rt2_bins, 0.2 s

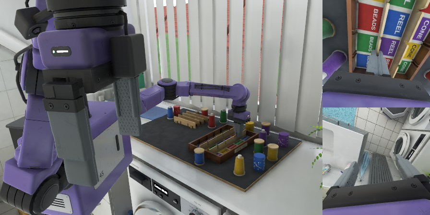R 403 -409 494, 0 0 -100, 0 100 0, 94. L 500 572 52, 0 0 -100, -85 52 0, 3. Base. Camera 546 -631 622, -32 89 -33, 95 31 -7

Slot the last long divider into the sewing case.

0 128 128 128 128 128 128 0 128 128 128 128 128 129 157 128 128 128
